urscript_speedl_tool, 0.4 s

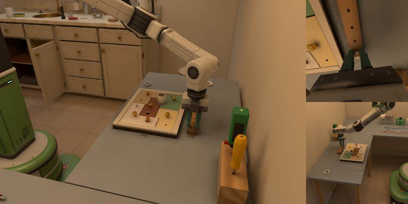R 156 520 767, -1 100 0, 97 1 -26, 23. Base. Camera 560, 0 48 88, 100 0 0

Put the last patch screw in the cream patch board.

speedl(in_tool([-0.001, 0.001, 0.003, -0.01, 0.00, 0.00]), a=5)
rq_move(255)
set_base([0.000, 0.000, 0.000])
